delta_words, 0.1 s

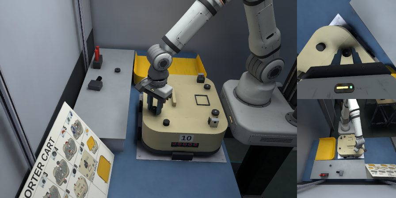R 57 612 696, 0 100 0, -77 0 63, 32. Base. Camera 769, 4 63 78, 100 -6 0

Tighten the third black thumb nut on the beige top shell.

R up 1 near 1 ccw 32 open 11 B500500500
